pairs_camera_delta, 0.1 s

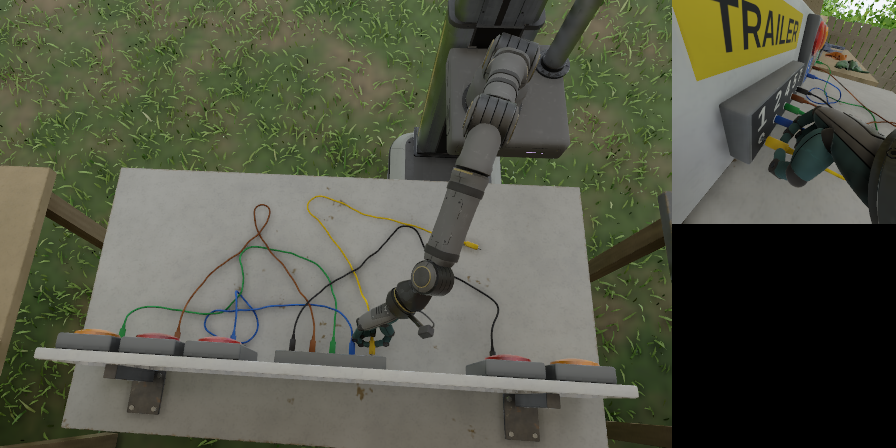R 74 256 1034, -1 81 59, -100 -5 6, 2, tips 15 28 90, 17 48 91, 6 38 53. Base. Camera 1120, -4 -34 -94

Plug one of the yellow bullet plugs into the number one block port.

position x=+1 y=+1 z=-1 rotation rx=+0.0 ry=+0.0 rz=-0.1 grip=-2 thumb thumb_x=+2 thumb_y=+17 thumb_z=-10 index index_x=+3 index_y=-18 index_z=-12 middle middle_x=+0 middle_y=+0 middle_z=+0 | base forward=+0 left=+0 turn_left=+0.0
